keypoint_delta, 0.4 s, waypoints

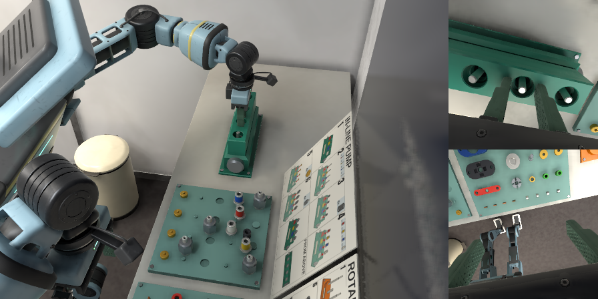R -198 604 346, 0 100 0, -17 0 -99, 110. L 44 864 1042, 1 100 0, -16 0 -99, 33. Base. Camera 982, -1 69 72, 100 1 0

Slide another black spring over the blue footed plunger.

R500500500 L500488498 B500500500
